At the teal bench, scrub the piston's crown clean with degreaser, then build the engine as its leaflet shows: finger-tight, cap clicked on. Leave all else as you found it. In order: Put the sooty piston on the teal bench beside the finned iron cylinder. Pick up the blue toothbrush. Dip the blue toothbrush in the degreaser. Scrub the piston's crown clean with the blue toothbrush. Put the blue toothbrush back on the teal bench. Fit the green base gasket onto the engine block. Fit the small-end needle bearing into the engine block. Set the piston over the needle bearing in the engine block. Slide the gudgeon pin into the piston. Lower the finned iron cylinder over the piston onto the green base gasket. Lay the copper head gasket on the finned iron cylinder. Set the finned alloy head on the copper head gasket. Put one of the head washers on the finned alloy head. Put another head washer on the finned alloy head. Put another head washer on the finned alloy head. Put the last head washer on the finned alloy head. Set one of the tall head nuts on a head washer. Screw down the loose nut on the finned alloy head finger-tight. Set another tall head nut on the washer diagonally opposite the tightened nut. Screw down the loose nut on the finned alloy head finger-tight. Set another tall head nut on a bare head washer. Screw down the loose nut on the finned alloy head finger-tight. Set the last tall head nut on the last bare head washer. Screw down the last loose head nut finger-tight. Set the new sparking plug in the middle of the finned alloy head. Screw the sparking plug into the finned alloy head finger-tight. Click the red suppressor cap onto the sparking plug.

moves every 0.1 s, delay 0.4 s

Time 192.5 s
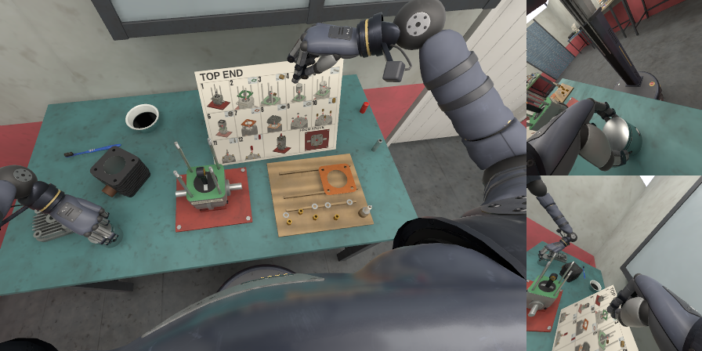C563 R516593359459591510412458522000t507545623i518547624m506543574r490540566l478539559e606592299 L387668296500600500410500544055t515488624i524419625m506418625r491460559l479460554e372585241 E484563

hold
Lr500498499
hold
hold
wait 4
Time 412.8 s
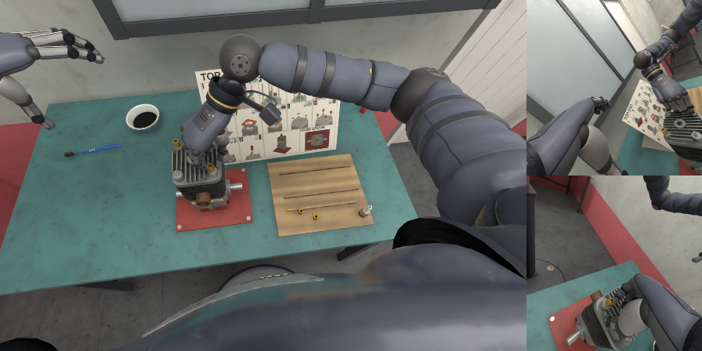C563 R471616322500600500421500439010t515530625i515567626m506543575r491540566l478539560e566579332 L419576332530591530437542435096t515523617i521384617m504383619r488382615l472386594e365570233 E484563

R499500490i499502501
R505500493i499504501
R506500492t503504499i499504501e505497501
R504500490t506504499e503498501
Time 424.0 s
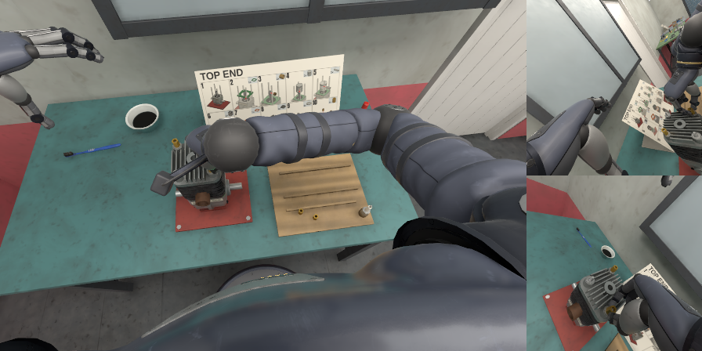C563 R470616318500600500441500581000t510536623i518557625m506545563r490543556l478542551e557593325 L419575332530591530437542435096t515523617i521384617m504383619r488382615l472386594e364570234 E484563

Rt500499500i501501500
R501500500t501498500i501502500
Rt501497500i500503500
Rt502493500i499506500m500499503r500498502l500498502
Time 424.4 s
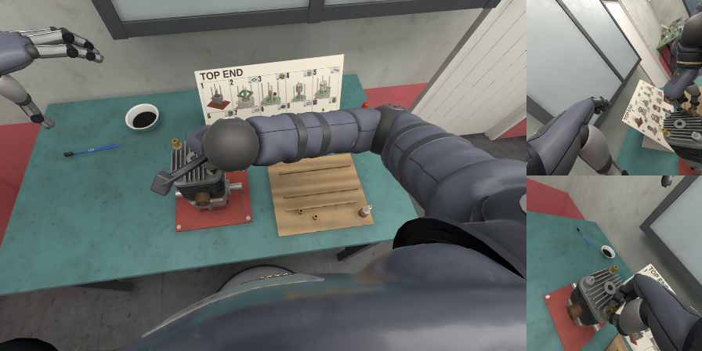C563 R470616318500600500441500581000t511536623i517557625m506545563r490543556l478542551e557593325 L419575332530591530437542435096t515523617i521384617m504383619r488382615l472386594e364570234 E484563

Rt503494500i498508500m500499507r500499504l500499503
Rt503496500i497504500m500498507r501497505l501498506
Rt503499500m500500506r500499506l501500504
Rt502500501m500500502r500500504l500500502
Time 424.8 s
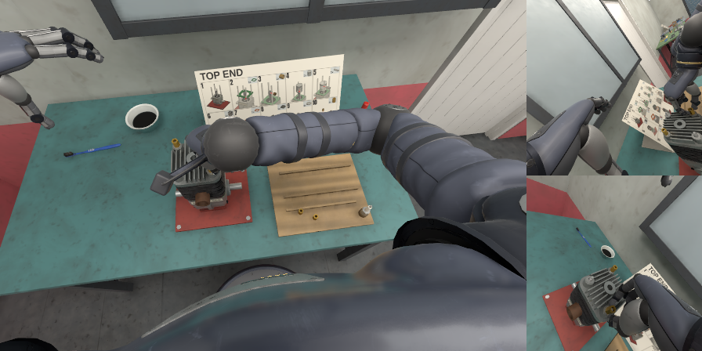C563 R470616319500600500441500581005t510533624i518560625m506545563r490543556l478542551e557593325 L419575332530591530437542435096t515523617i521384617m504383619r488382615l472386594e364570233 E484563

Rm500500502r500501503l500500502
Rm500500502r500500502
Rm500500502r500500502
Rm500501502l500500501
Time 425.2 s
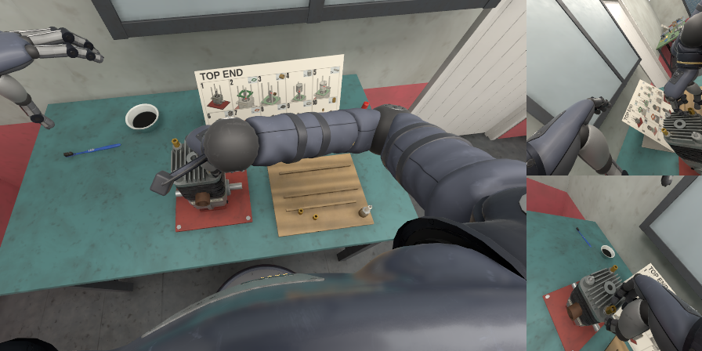C563 R470616318500600500442500581012t514527624i515567625m506543570r490540561l478540556e557593325 L419575332530591530437542435096t515523617i521384617m504383619r488382615l472386594e364570234 E484563

Rr500500501
R500496500
R500490501l501499501
R504486504500498500500
R511485508500496500500
R523491518500491500500
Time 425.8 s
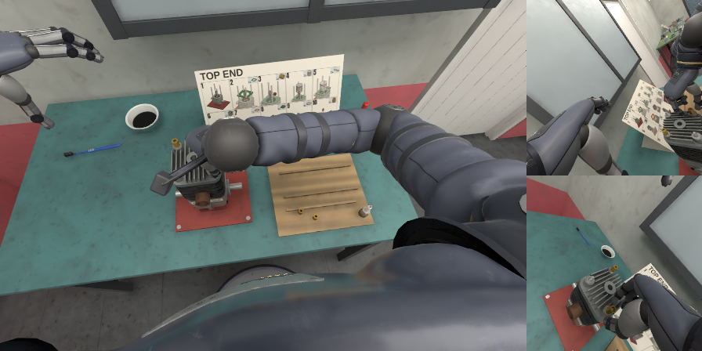C563 R470616318500600500441500581012t515527625i515567625m507543574r490541565l478540558e557593325 L419575332530591530437542435096t515523617i521384617m504383619r488382615l472386594e364570234 E484563

R535502527500486500500
R542511530500483500500
R544516527500482500500
R544520520500482500500
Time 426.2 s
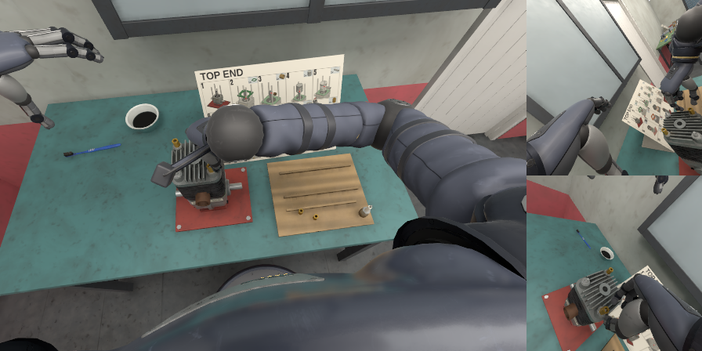C563 R472611320500600500439500579012t515527625i515566625m507544574r490540566l479539559e559591327 L419575332530591530437542435096t515523617i521384617m504383619r488382615l472386594e364570234 E484563

R543526511500482500500
R543530503500482500500
R544534498500481500500
R543535494500481500500
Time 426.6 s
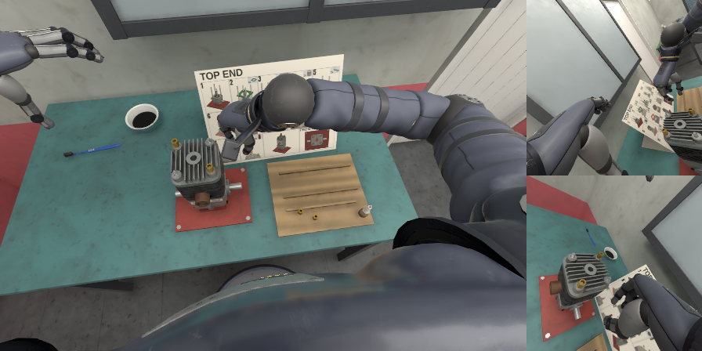C563 R487614332500600500422500563012t515527625i515566625m507544574r490540566l479539559e585585322 L419575332530591530437542435096t515523617i521384617m504383619r488382615l472386594e364570233 E484563

R541536491500482500500
R538537487500482500500
R534537481500482500500
R530537475500481500500
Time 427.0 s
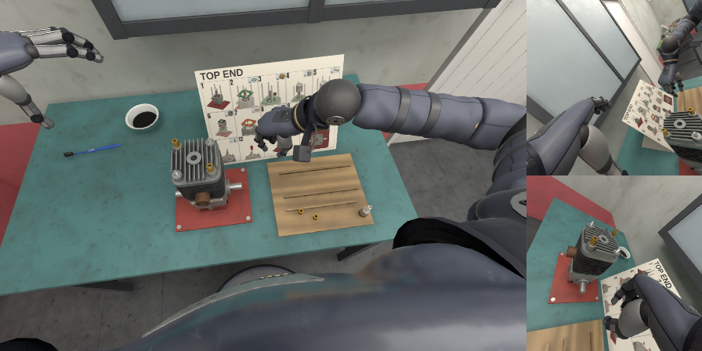C563 R506627334501600500408501540012t515527625i515566625m507544574r490540566l479539559e607577310 L419575332530591530437542435096t515523617i521384617m504383619r488382615l472386594e364570234 E484563

R527538470500481500500
R525539468500481500500
R525538467500482500500
R520534472500485500500
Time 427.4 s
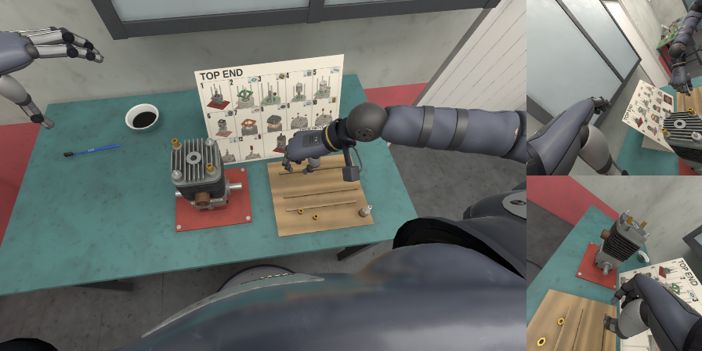C563 R523643328500600500401500514012t515527625i515566625m507544574r490540566l479539559e618571300 L419575332530591530437542435096t515523617i521384617m504383619r488382615l472386594e364570233 E484563

R513529481500489500500
R507519490500494500500e497505502
hold
R501501500
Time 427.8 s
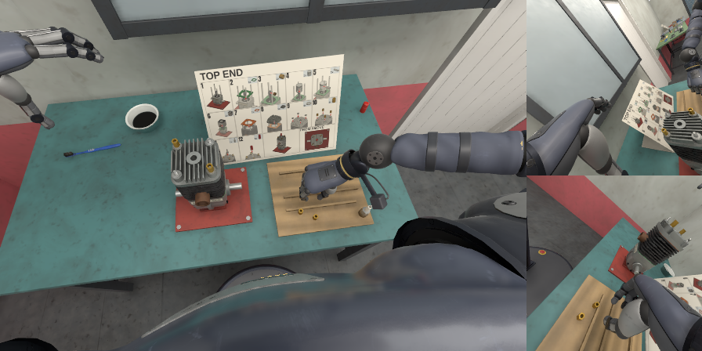C563 R534659315500600500401500487012t515527625i515566625m507544574r490540566l479539559e621571296 L419575332530591530437542435096t515523617i521384617m504383619r488382615l472386594e364570234 E484563

hold
hold
hold
R499500500
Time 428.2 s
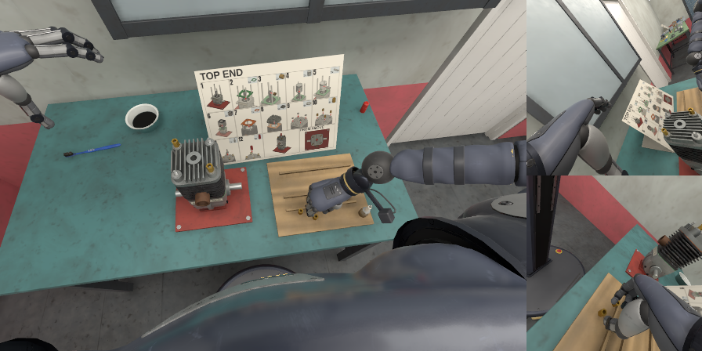C563 R538668310500600500403500477012t515527625i515566625m507544574r490540566l479539559e620572295 L419575332530591530437542435096t515523617i521384617m504383619r488382615l472386594e364570233 E484563

R499504500
R499508500499499500500
R499513499
R500515500
R500514500
R500512500
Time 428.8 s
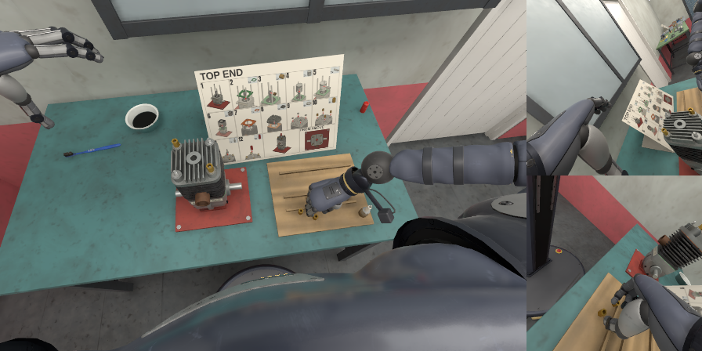C563 R538668310500600500403500477012t515527625i515566625m507544574r490540566l479539559e620573295 L419575332530591530437542435096t515523617i521384617m504383619r488382615l472386594e364570234 E484563

R500509500
R500505500
hold
hold
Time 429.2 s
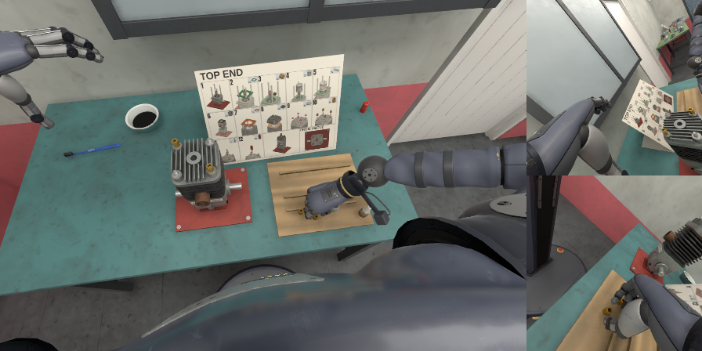C563 R537674310500600499403500476012t515527625i515566625m507544574r490540566l479539559e618577296 L419575332530591530437542435096t515523617i521384617m504383619r488382615l472386594e364570233 E484563

hold
Rt500506500i500496500
hold
Rt500505500i500496500
